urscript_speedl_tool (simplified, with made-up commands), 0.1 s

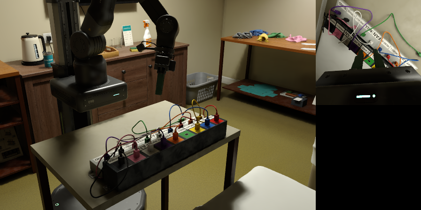R 3 354 993, -14 95 -28, 8 29 95, 26. Base. Camera 566, 0 38 93, 100 0 0

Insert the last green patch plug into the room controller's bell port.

speedl(in_tool([-0.052, 0.182, -0.065, 0.22, -0.63, -1.05]), a=5)
rq_move(195)
set_base([0.000, 0.000, 0.00])
